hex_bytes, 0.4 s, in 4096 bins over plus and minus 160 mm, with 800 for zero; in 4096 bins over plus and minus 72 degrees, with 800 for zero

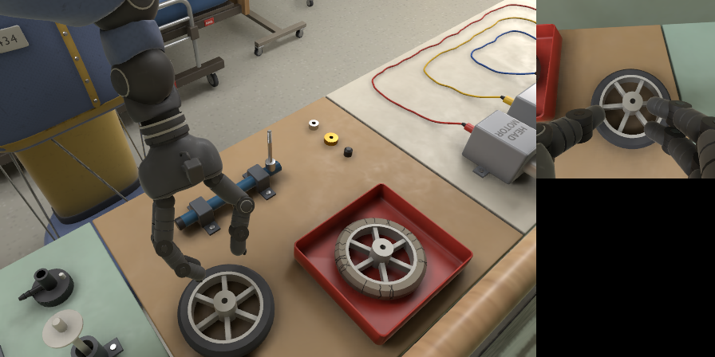R -89 515 309, 29 82 -49, -87 1 -49, 45, tips 0 -35 176, 15 33 178, -15 33 178. Camera 1384, -2 75 66, 100 2 0

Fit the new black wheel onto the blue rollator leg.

7F28318EF7F180880AB41800800800800800800800800800
